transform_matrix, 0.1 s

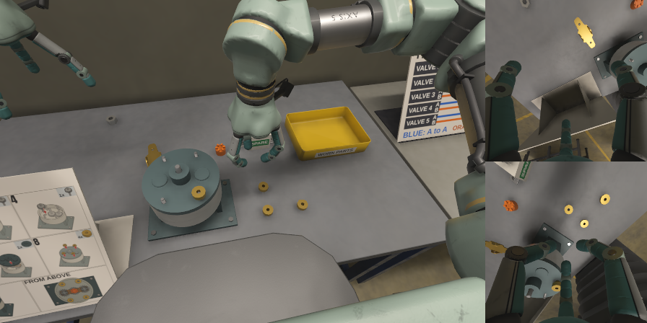R 408 -92 193, 1 0 -100, -100 -10 -1, 36, tips 0 -26 146, 23 13 147, -22 13 146. L 554 286 308, 0 0 -100, 0 -100 0, 142, tips 0 82 147, 71 -41 147, -71 -41 147. Camera 100 -14 575, 60 -11 -79, -18 -98 0
right matrix: 0.096 -0.995 0.007 0.408 -0.995 -0.096 0.003 -0.092 -0.002 -0.007 -1.000 0.193; gripper: 0.036; thumb: 0.000 -0.026 0.146; index: 0.023 0.013 0.147; middle: -0.022 0.013 0.146
left matrix: 1.000 0.000 -0.002 0.554 0.000 -1.000 0.000 0.286 -0.002 0.000 -1.000 0.308; gripper: 0.142; thumb: 0.000 0.082 0.147; index: 0.071 -0.041 0.147; middle: -0.071 -0.041 0.147

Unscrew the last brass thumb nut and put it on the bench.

right matrix: -0.461 -0.887 0.006 0.378 -0.887 0.461 -0.002 -0.026 -0.001 -0.006 -1.000 0.219; middle: -0.022 0.012 0.146
left matrix: 1.000 -0.001 -0.001 0.554 -0.001 -1.000 0.000 0.287 -0.001 0.000 -1.000 0.308
